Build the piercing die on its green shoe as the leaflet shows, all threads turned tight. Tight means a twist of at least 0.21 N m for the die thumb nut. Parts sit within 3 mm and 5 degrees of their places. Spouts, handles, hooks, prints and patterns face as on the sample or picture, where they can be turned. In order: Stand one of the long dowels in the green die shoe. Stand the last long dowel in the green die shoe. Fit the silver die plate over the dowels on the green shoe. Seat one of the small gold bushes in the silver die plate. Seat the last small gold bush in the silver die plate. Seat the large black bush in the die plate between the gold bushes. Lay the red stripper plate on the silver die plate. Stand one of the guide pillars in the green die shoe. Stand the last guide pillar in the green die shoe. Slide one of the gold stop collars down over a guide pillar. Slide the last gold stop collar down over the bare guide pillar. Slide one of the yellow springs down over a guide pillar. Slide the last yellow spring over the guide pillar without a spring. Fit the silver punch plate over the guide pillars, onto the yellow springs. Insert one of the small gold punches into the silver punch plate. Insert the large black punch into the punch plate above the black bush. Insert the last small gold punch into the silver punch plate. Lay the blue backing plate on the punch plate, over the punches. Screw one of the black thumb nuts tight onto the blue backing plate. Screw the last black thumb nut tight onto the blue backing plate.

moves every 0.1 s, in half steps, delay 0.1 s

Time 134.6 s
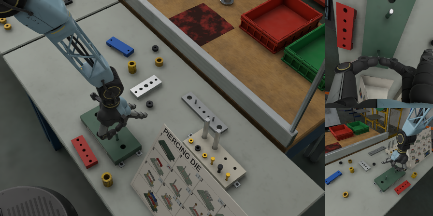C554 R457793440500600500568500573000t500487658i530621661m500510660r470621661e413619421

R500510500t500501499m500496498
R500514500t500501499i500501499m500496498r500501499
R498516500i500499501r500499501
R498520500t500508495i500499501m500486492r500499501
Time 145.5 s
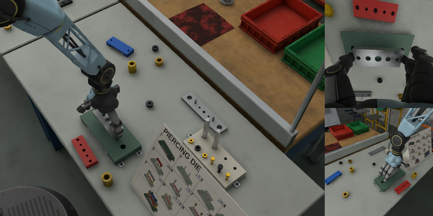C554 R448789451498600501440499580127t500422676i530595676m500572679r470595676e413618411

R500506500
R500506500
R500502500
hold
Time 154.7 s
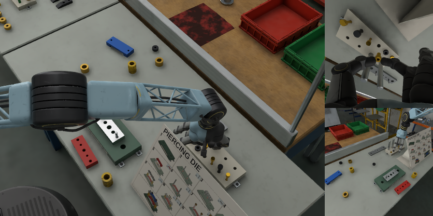C554 R538785424507599512403504524011t500480658i530611668m500514660r470611668e444657373

R444416549498548502500i500492505r500492505
R429444562500554502500i500492504r500492504
R418476571498554502500
R413502575498554502500
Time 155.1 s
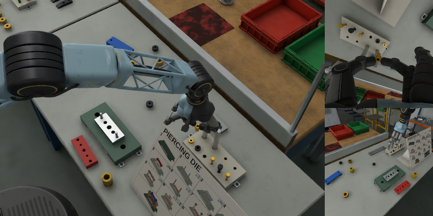C554 R528769433510599509415504552011t500480658i530602673m500514660r470602673e434638383

R409520575498554504500i500495502r500495502
R406528568500556504500
R403532560500556504500
R399532550500556502500
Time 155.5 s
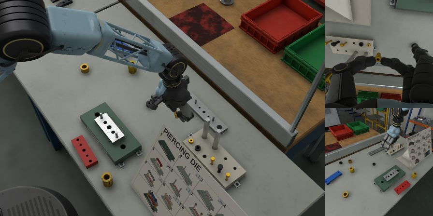C554 R510771447511599504440504580011t500480658i530596676m500514660r470596676e426628400

R394530541498554502500
R391530531498554502500
R390530523500554504500
R387530513500556504500
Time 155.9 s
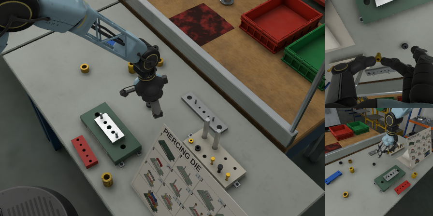C554 R490777456511599499475504597011t500480658i530595676m500514660r470595676e418622416

R387530505500556504500
R386530500500554504500
R388532499500554504500
R394532495500546502500
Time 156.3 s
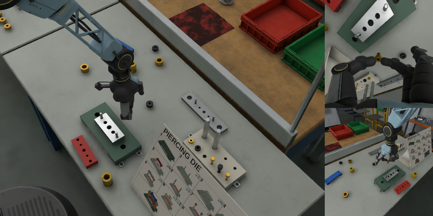C554 R467784457508600496513503599011t500480658i530595676m500514660r470595676e409618427

R408530496500534502500
R428526496500520502500
R452522496
R472518500500502502500
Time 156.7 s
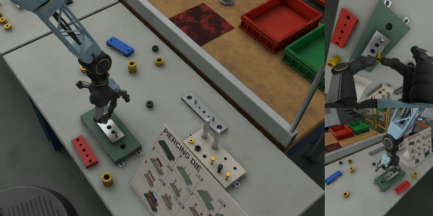C554 R449790457506600494538503592011t500480658i530595676m500514660r470595676e402616436

R488512501
hold
hold
hold
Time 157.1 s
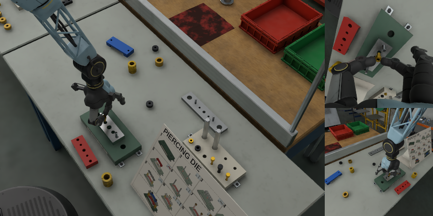C554 R445792457505600494539504592011t500480658i530595676m500514660r470595676e403617438

hold
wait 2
R500506502496500496500
R500512502493500491500
R498514504
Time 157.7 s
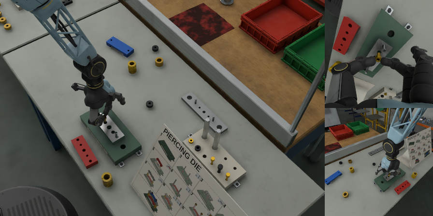C554 R445793456506600493539504592011t500480658i530595676m500514660r470595676e402617439

R498510502496500496500
R500508498
R500508500
R500510502
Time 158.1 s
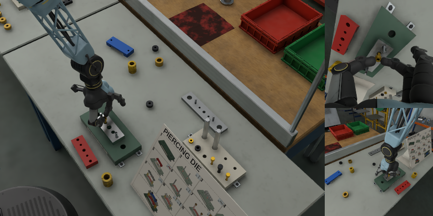C554 R445795457509599490539505592011t500480658i530595676m500514660r470595676e400619446

R500508500
R500506498
hold
hold
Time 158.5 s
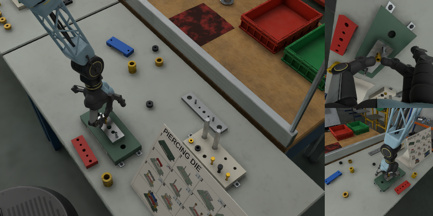C554 R445796457510599490539505592011t500480658i530595676m500514660r470595676e401620447

R498508500
R498510500t500505498m500493497
R498508500t500502499m500497499
R500500500500500502500t500499500m500500501
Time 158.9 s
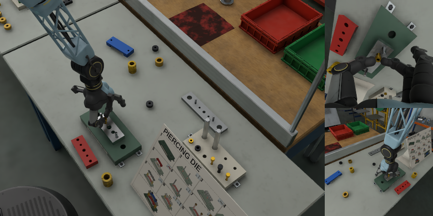C554 R445797457510599490539505592011t500480658i530595676m500514660r470595676e401620447

R500496498505500506500m500501500
R500492496511500511500t500498500
R502488494515502513500m500502500e537492417
R502486496515502513500t500496500m500504500e532492424
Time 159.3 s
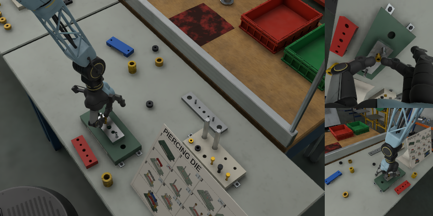C554 R445796457506600493539504592013t500479658i530595676m500515660r470595676e404620441

R500490500509500509500t500497500i500506497m500505500r500506497e520496450
Rt500499500i500516492r500516492
Ri500517491r500517491
Ri500516490r500516490
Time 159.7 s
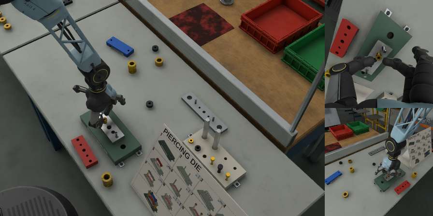C554 R445794457500600500539500592020t500476658i530601673m500520660r470601673e408619431

Rt500502500i500517487m500499500r500517487
Rt500505500m500496500
R500502500t500505500m500495500
R500504500t500505500m500495500
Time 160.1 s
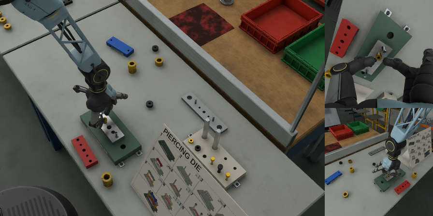C554 R445794457500600500539500592018t500478658i530622659m500519660r470622659e408619431

R500504500m500495500
R500504500t500503500m500495500
R500504500t500503500m500495500
R500508500t500504500m500495500
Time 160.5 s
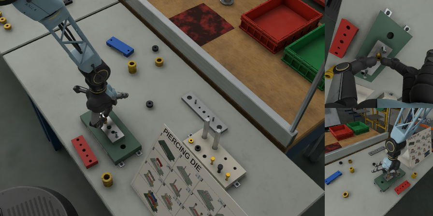C554 R445795457500600500539500592007t500483658i530625657m500513660r470624657e409619431

R500512500t500504500m500495500
R500516500t500505500
R498520498
R500524500t500503501
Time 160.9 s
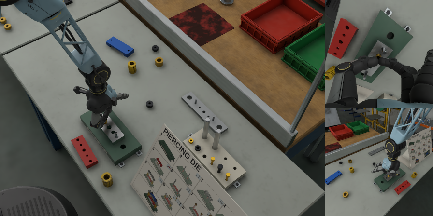C554 R445796457500600500539500592000t500487657i530625657m500508659r470625657e410620432

R500526500t500499500
R500530500t500506496i500496503m500488493r500496503
R498530500t500513492i500493506m500477485r500493506
R498530500t500517489i500493506m500472479r500493506
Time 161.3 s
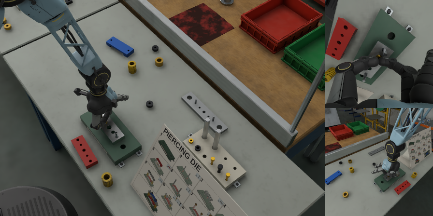C554 R445799457500600500539500592000t500489656i530624658m500507658r470624658e412622433

R500528500t500517490i500492506m500473481r500492506
R500528502i500492506r500492506
R500528502t500516492i500492506m500473483r500492506
R500528502i500492505r500492505
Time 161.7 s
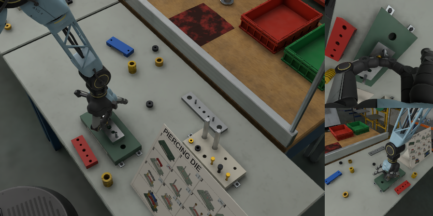C554 R445801456500600500539500592000t500490653i530614665m500506655r470614665e413623434

Ri500492505m500474484r500492505
Rt500498505i500515488m500501505r500515488
Rt500500505
Rt500500505
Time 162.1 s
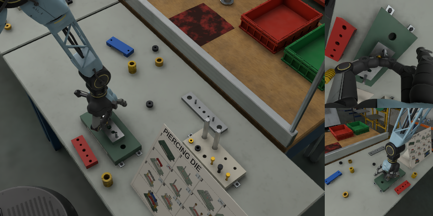C554 R445801456501600500539500592000t500489653i530609669m500506655r470609669e413623434

Rt500500505
R500520502
R500510502
R498502500t500501501i500498502m500495499r500498502
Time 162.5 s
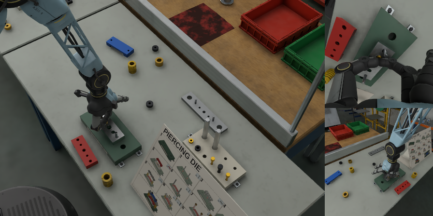C554 R445800456500600499539500592000t500489654i530624657m500506656r470624657e412623434

R498496500t500504499i500496504m500491496r500496504
R498494500t500500499i500497502m500496497r500497502
R504486500t500499501i500501499m500501501r500501499
R516472495t500494502i500503497m500509502r500503497
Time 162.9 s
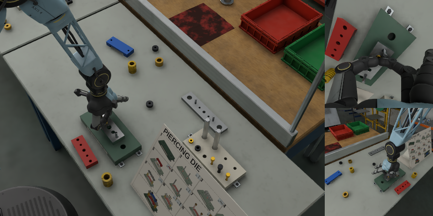C554 R445799457500600500539500592000t500488656i530621660m500507658r470621660e412622434

R537462491t500490502m500513502
R568468484498500498500t500488501m500514501
R596480480498498498500t500490501i500501499m500511501r500501499
R612494479496496496500
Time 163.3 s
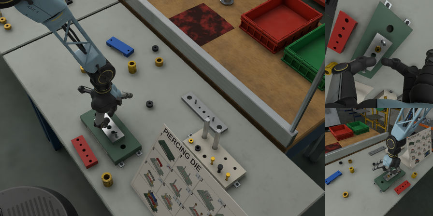C554 R451793455501600499539500592016t500480658i530624657m500518660r470624657e410620429

R616500476496496496500m500503500
R614506475497496494500
R614510477497496494500t500499500
R614512475497496494500
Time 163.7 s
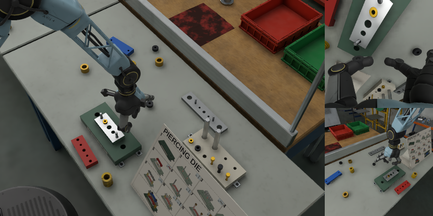C554 R474793451503600497537501593027t500474658i530625657m500524660r470625657e419625425

R614514477497496494500
R612514475497496492500
R612516477497496492500
R612516477497496492500
